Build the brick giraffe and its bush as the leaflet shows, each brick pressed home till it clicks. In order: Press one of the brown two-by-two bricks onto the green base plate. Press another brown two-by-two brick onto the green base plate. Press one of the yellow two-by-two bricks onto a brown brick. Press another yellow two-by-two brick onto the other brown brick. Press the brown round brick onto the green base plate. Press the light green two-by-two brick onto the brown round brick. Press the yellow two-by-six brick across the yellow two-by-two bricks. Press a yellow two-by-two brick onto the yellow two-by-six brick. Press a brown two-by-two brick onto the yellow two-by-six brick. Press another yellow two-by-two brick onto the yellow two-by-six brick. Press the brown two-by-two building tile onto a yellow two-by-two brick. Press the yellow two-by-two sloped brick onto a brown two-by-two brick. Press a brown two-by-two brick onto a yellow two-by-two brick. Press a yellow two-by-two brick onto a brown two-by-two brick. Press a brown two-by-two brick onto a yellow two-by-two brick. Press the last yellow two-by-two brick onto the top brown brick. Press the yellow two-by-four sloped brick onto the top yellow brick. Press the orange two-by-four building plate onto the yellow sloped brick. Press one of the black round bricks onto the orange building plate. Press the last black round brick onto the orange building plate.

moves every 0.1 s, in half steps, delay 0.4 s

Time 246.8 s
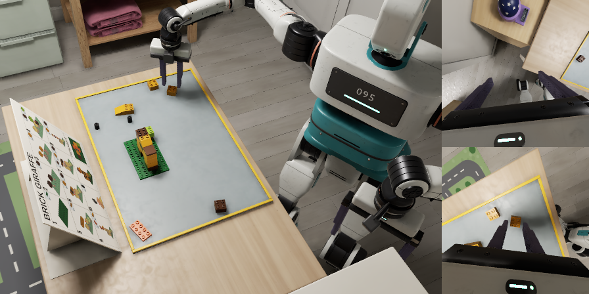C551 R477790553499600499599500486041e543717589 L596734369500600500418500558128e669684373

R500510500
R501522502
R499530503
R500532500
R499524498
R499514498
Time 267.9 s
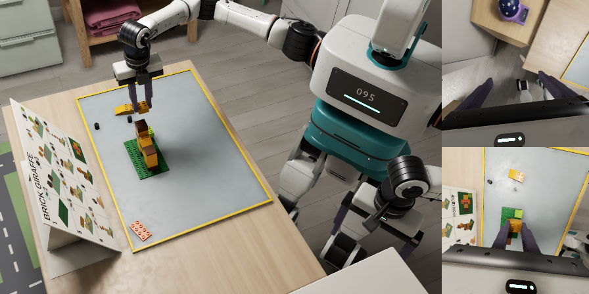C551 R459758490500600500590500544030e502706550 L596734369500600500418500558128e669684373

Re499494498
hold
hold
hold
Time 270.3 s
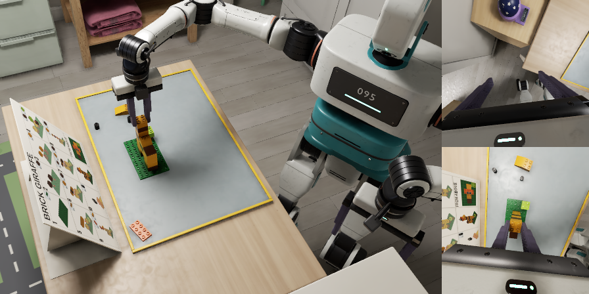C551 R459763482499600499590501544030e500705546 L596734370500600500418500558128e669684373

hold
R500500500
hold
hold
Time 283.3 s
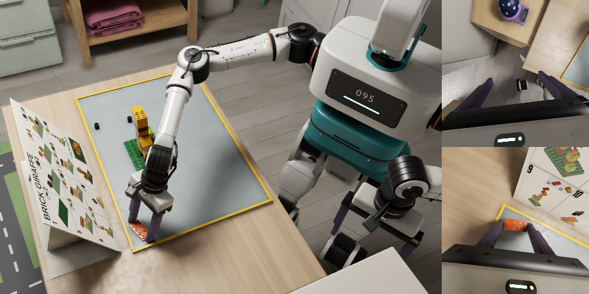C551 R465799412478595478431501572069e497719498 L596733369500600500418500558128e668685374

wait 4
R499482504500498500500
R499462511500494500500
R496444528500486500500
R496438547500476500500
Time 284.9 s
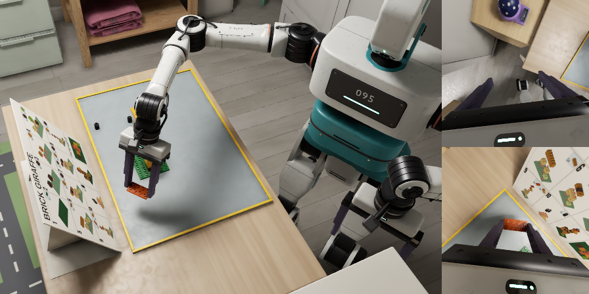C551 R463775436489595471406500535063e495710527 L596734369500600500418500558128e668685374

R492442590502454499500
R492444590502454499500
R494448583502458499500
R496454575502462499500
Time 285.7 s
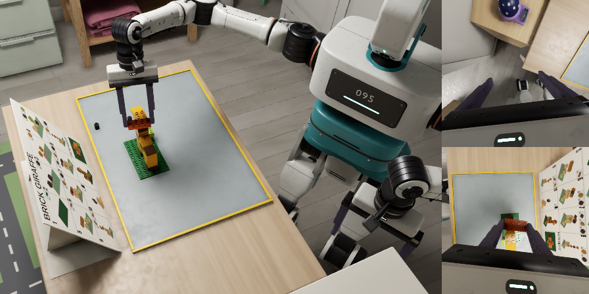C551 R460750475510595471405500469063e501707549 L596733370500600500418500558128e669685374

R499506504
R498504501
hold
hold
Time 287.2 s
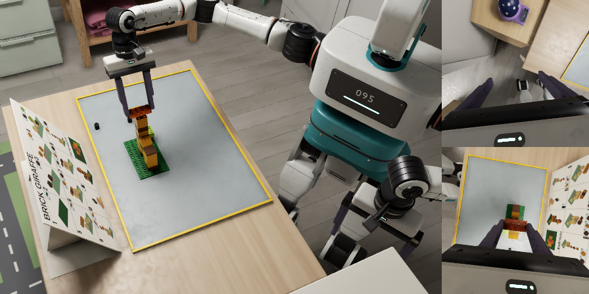C551 R459753483514595473410501457063e502708551 L596733370500600500418500558128e668685374

R497534499
hold
hold
R500532500
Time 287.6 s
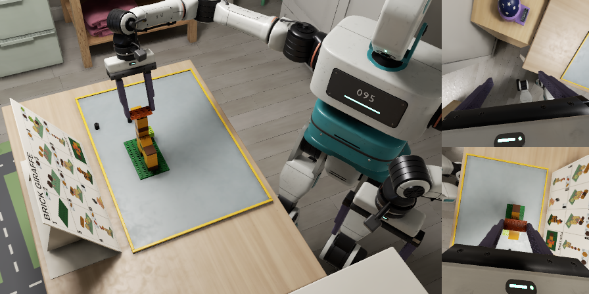C551 R460753483513595472410500457063e502708552 L596733370500600500418500558128e668685374

hold
R498528501
R498514501
R498500501
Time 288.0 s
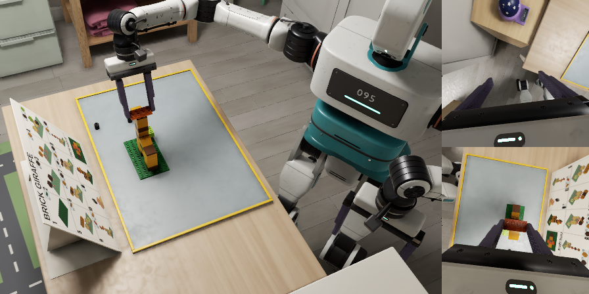C551 R460754483513595472410500456063e502708552 L596734370500600500418500558128e669685374

R500492500
R499488498
hold
R500496500
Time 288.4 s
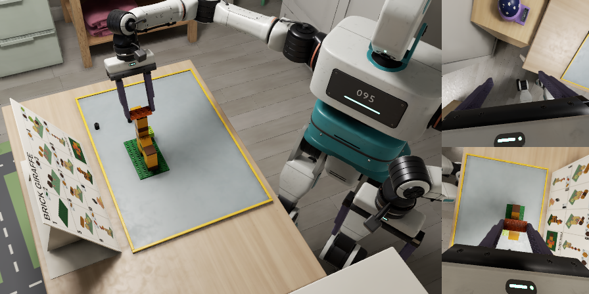C551 R459754483514595472410500456063e502708552 L596734369500600500418500558128e669685374

hold
hold
hold
hold
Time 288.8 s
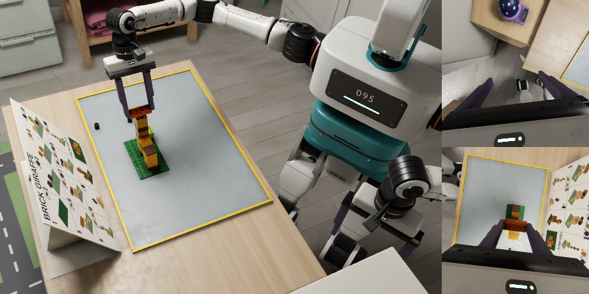C551 R459752482514595473410501456063e502708551 L596733369500600500418500558128e668685374

hold
R500506500
R500512500
R500518500
R500520500
R501526502
R501534502
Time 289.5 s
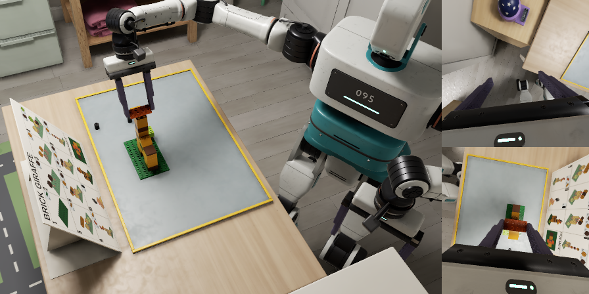C551 R459753483514595473410501457063e502708551 L596733369500600500418500558128e668685374

hold
hold
hold
R499516503
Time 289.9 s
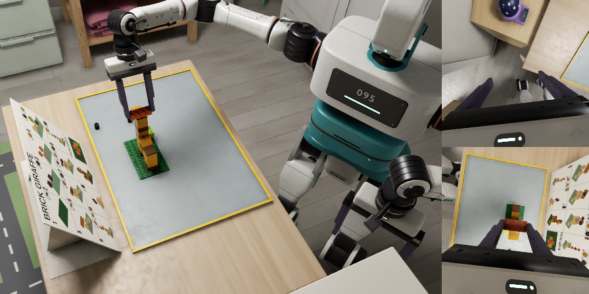C551 R460754482513595471410499457063e503708552 L596733370500600500418500558128e668685374

R499500503
R500492500
R502488499
hold
R500498500
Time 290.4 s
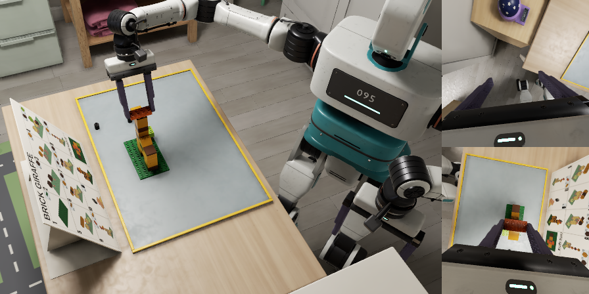C551 R459754482514595472410500456063e502708552 L596734369500600500418500558128e669685374

hold
hold
hold
hold
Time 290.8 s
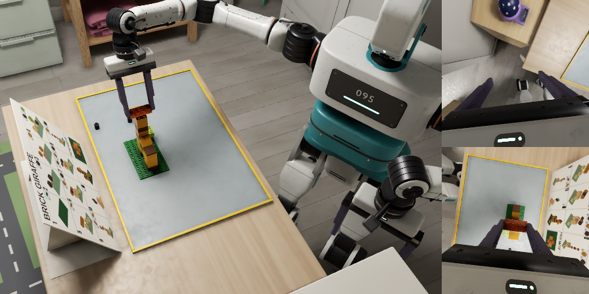C551 R460752483514595473410501456063e502708551 L596733369500600500418500558128e668685374

hold
R498506501
R498510501
R501516502
R500520500
R500524500
R501532502
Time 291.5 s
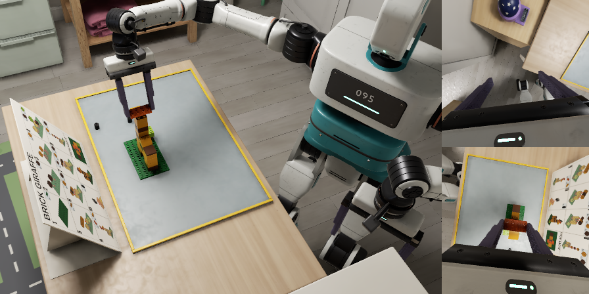C551 R459753483514595473410501456063e502708551 L596733369500600500418500558128e668685374

R501534502
hold
hold
R500536500
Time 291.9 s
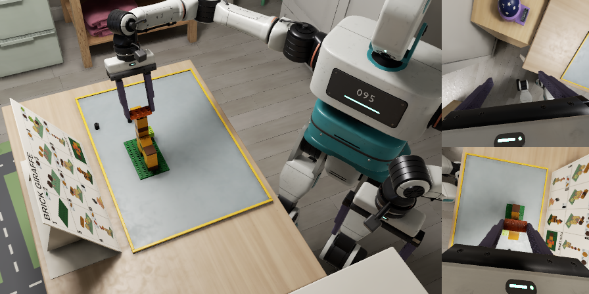C551 R459754483513595472410499457063e503708552 L596733370500600500418500558128e668685374

R500538500
R501542502
R498538501
R498530501
hold
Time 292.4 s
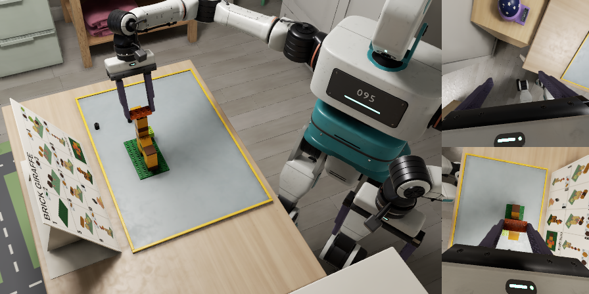C551 R459754482513595471410499457063e503709552 L597733370500600500418500558128e669685374

hold
R500530500
R500536500
R500542500
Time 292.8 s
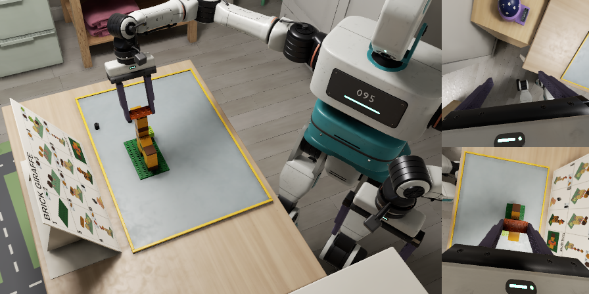C551 R459757483513595472410500456063e503709553 L596733370500600500418500558128e668685374

R498538501
R498534501
hold
hold
hold
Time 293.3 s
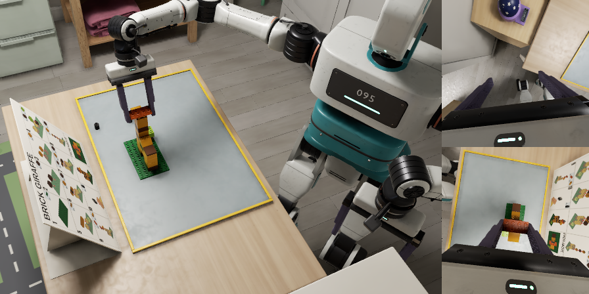C551 R460759483514595471410500456063e503709553 L596733370500600500418500558128e668685374

R498514501
R498502501
R500500500
hold
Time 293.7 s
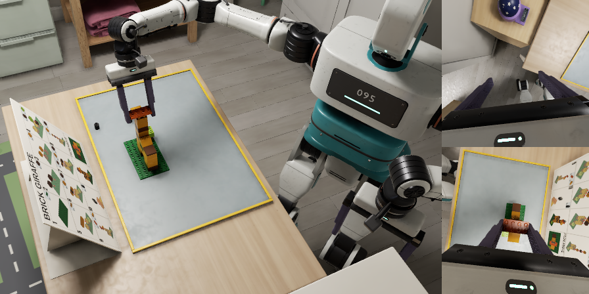C551 R460759483513595471410500456063e503709553 L596733370500600500418500558128e668685374

hold
R500500500
hold
R500496500
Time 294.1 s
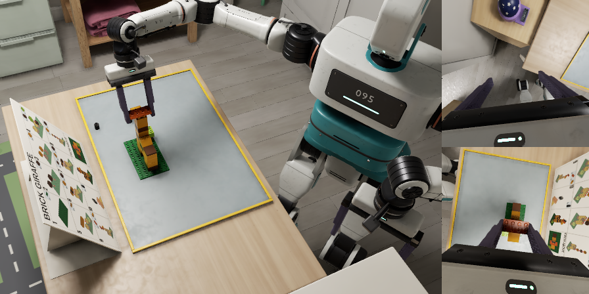C551 R459759483514595473410501456063e503709553 L596733369500600500418500558128e668685374

R500494500
hold
R501498497
hold
R502500499
hold
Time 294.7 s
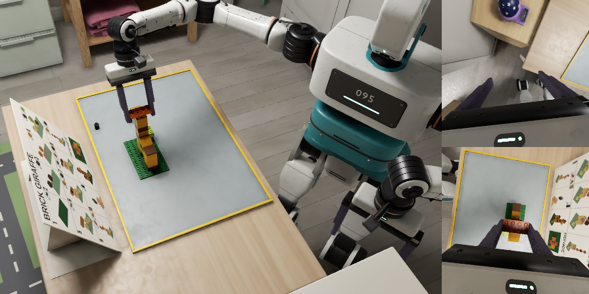C551 R459758483514595473410501457063e503709553 L596733370500600500418500558128e668685374

hold
hold
hold
hold
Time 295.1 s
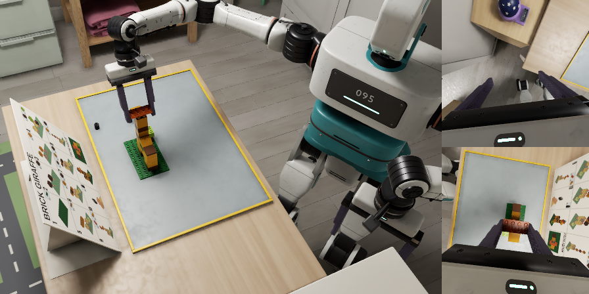C551 R460758482514595473410501456063e503709553 L596733369500600500418500558128e668685374

hold
R499502498
hold
R499504498
R500512500
R500518500
R500520500
R500526500
R501524502
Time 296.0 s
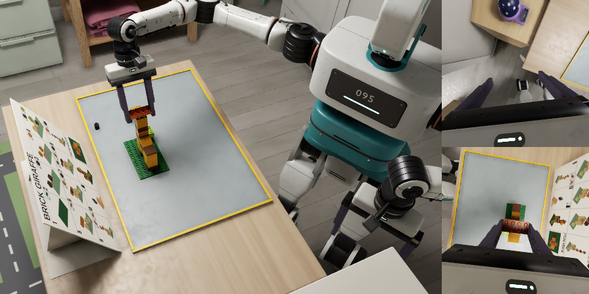C551 R460759482514595473410501457063e503709552 L596733369500600500418500558128e668685374

hold
hold
hold
R500526500
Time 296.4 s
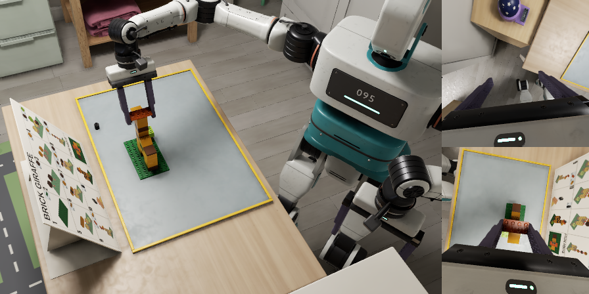C551 R460760482513595472410500456063e503709553 L596733370500600500418500558128e669685374

R500528500
R500530500
hold
R501530502
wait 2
R501514502
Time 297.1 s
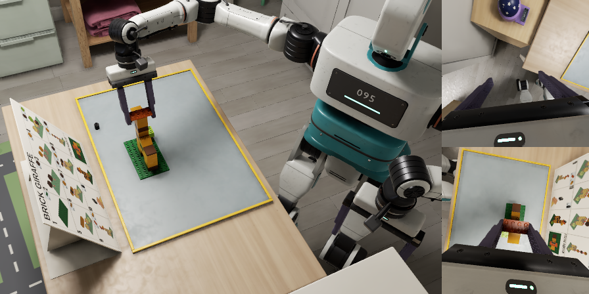C551 R460760482513595472410499456063e503709553 L596733370500600500418500558128e669685374

R501502502501498497511
R500500500
R500498500
hold
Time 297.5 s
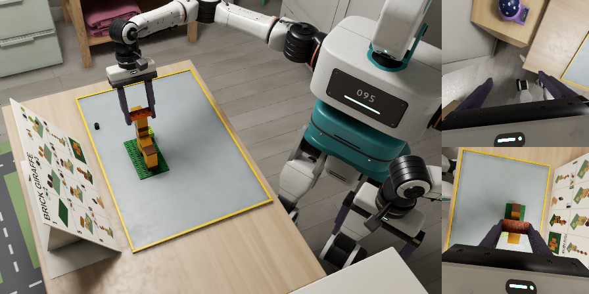C551 R460760482513595472410499456063e503709553 L596733370500600500418500558128e669685374

hold
hold
hold
hold
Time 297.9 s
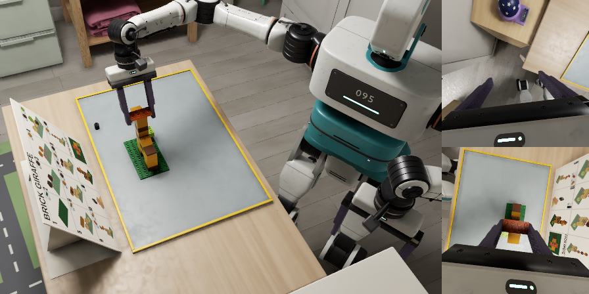C551 R460760482514595472410500456063e503709553 L596733370500600500418500558128e668685374

R500480500
R500458500503500501500
R499450503508502504500
R499456503513500507460
R500474500521500508460
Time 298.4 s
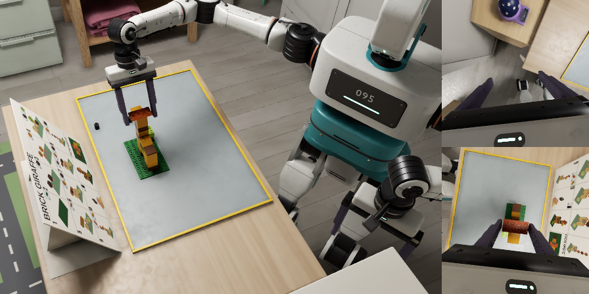C551 R460760482514595472410501456074e503709553 L596733369500600500418500558128e668685374

R501492497527500513460
R499502498529500514500
R499506503528500515460
R500504500518500509460
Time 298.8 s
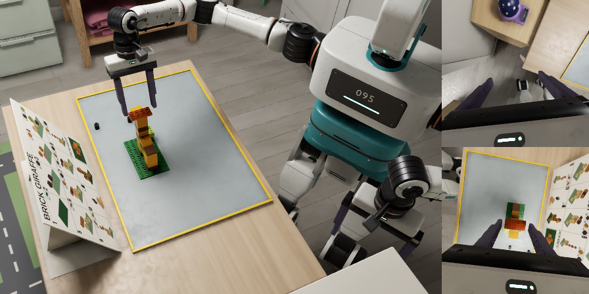C551 R459750483511597479410500456074e501708550 L596733370500600500418500558128e668685374

R500502500505500503466
hold
hold
hold
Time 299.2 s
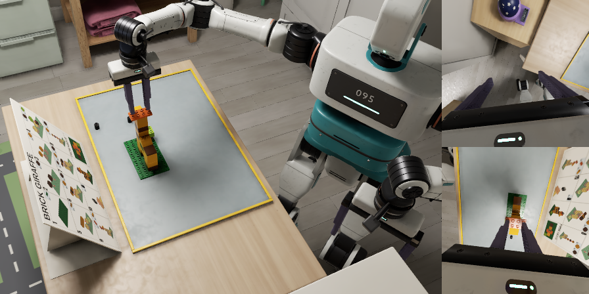C551 R460750482500600500410500456034e498707543 L596733369500600500418500558128e668685374

hold
R500500500
hold
hold
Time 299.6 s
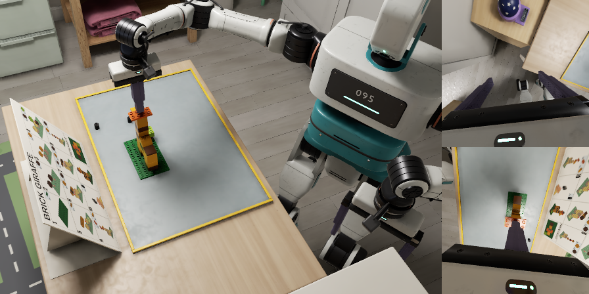C551 R460750482500600500410500456000e498707542 L596733370500600500418500558128e668685374

R500506500
R500514500
R500518500
R500518500
R500516500
R500520500
R500526500
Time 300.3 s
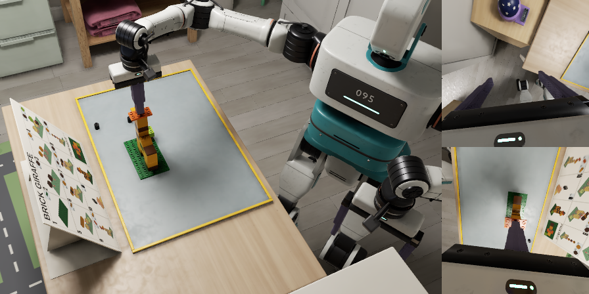C551 R459752482500600500410500456000e498707542 L596733369500600500418500558128e668685374

R500532500
R498534501
hold
hold
